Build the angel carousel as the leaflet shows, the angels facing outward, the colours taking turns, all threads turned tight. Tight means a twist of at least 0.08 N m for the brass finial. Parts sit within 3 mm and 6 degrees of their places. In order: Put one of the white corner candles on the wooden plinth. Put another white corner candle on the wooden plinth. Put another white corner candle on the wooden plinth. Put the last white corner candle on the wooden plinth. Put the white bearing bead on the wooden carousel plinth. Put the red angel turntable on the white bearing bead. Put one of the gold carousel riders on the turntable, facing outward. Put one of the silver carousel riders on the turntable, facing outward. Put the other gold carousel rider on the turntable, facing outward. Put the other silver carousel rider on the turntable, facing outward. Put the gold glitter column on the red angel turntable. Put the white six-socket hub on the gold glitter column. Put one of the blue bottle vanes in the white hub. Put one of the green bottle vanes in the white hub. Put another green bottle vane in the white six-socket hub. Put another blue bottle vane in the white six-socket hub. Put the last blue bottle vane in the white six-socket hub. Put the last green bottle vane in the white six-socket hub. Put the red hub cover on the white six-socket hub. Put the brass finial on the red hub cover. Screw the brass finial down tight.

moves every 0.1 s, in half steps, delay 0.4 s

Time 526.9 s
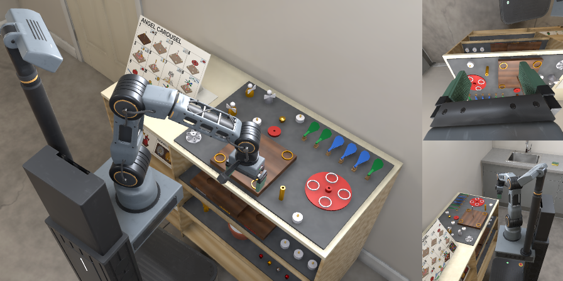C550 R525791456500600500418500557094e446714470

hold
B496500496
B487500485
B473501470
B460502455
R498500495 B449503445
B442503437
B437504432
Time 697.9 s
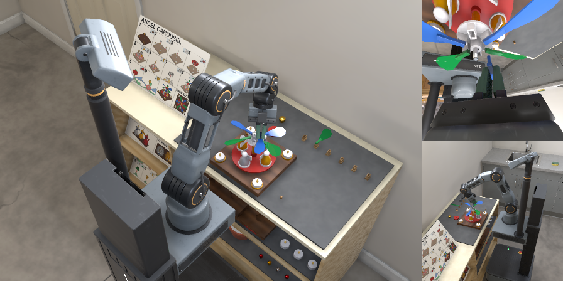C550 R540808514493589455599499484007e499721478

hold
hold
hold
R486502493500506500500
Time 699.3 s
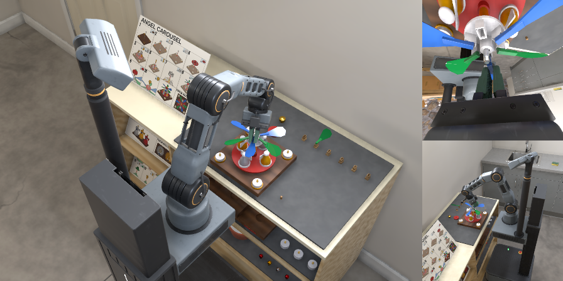C550 R535811513488589456597500474007e498721478

R503508499500496500500
R504514499500492500500
R503512499500492500500
hold
hold
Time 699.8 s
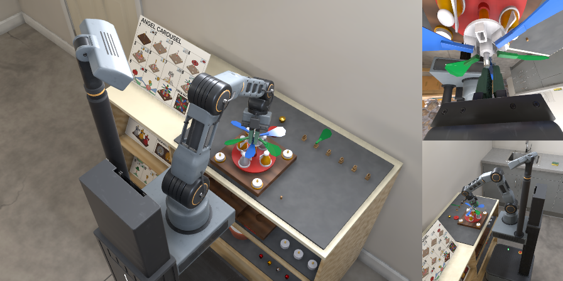C550 R535813513488589456597500474007e499721479

hold
R500500500500500500508
hold
hold
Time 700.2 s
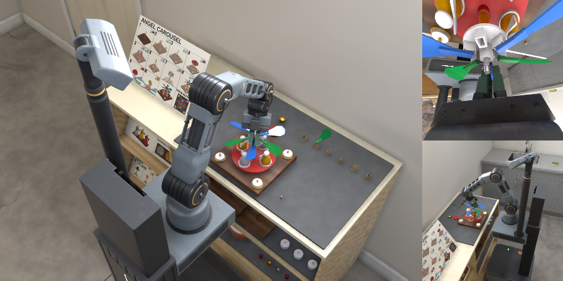C550 R535815513490589456598500478007e499721479

hold
hold
hold
hold
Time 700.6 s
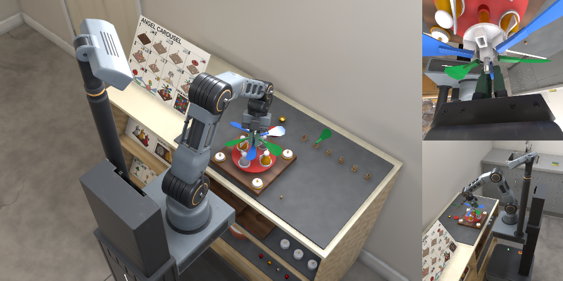C550 R535815513490589456598500479013e499721479

R506480502500496500507
R517464506500486500500
R553462519500458500500
R592474535502428501500
R621486548501408503500
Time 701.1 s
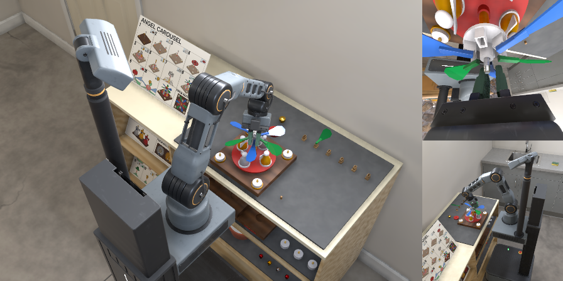C550 R535815513490589456598500479015e499721479

R635496550501400503500
R638500554502398501500
R637502555502396501500
R635502557502396501500
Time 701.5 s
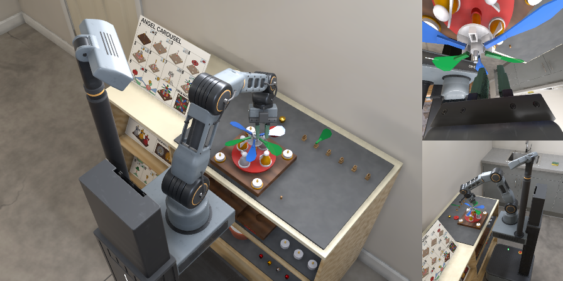C550 R545808517503589455600500507022e500722480

R630508557504396501500
R615526552504396501500
R593548544502396501500
R564574534502402501500
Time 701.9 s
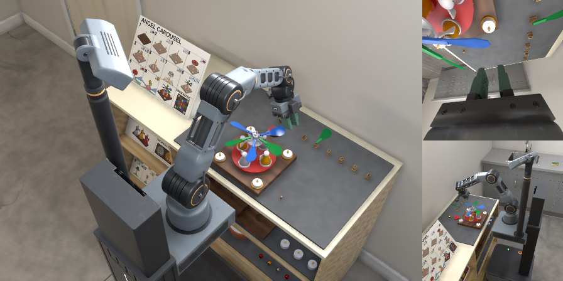C550 R573807528530590468571502571022e508727485

R541594523502408501500
R524602515502414501500
R515600512502420501500
R509590510502432501500
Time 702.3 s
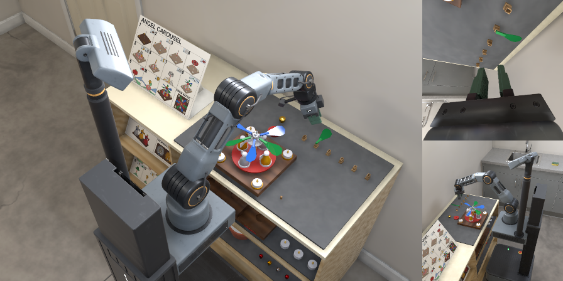C550 R597812538541591497504501600022e518734487

R507572509502452501500
R508546507502472501500
R503522503
hold
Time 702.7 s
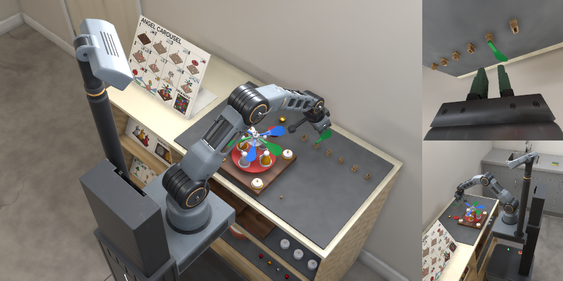C550 R603832543534592521445501584022e528743488

hold
R500500500
hold
hold
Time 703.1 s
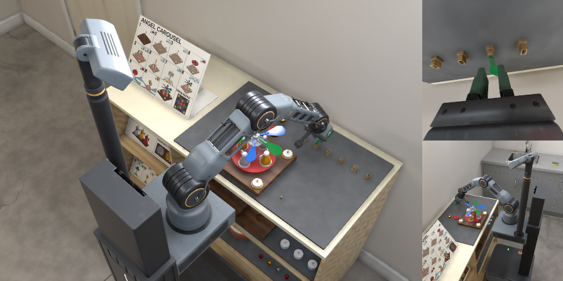C550 R604843544528591530427500568022e533750489

R502508505
R503516510500498500500
R505522510
R506518508
R503510503
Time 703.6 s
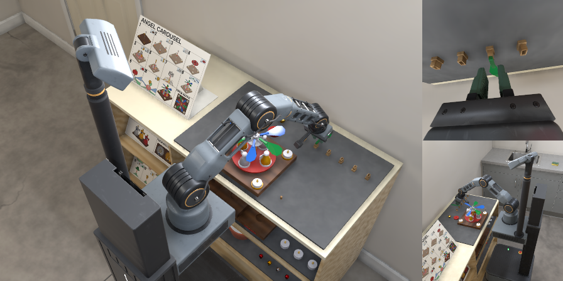C550 R604843544528591530427500568022e533750489

hold
hold
R500500500500500500484
hold
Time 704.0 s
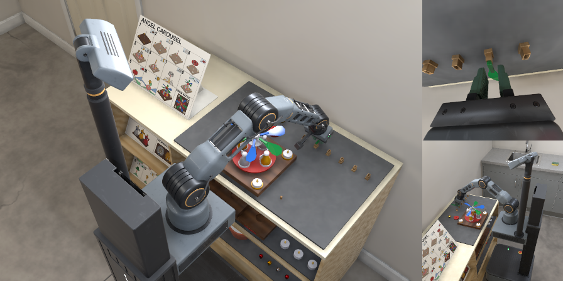C550 R605847546527591530427500568022e534753491

hold
hold
hold
hold
hold
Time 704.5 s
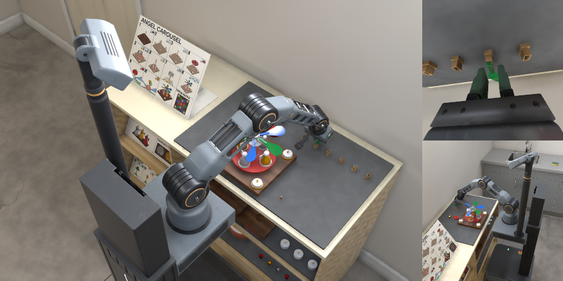C550 R605847546527591530427500568020e535753491

hold
R500484500
R500468500
R497456497
R492454497
R486448497500496500500
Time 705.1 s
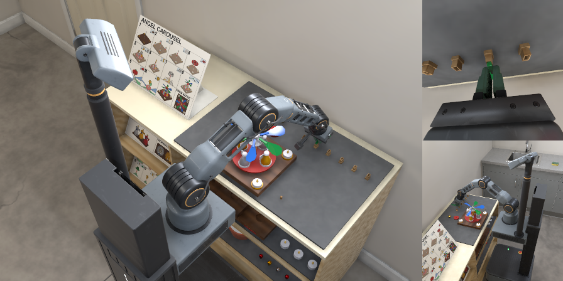C550 R605847546527591530426500568007e535753491

R474440495501492498500
R458422493501486498500
R444406491501482498500
R434398489503478499500
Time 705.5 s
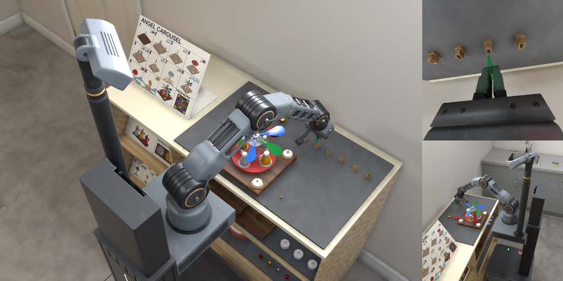C550 R605839546528591530427500568007e532749489

R426402488502476501500
R412416485502476501500
R395438484502476501500
R381466481503476499500
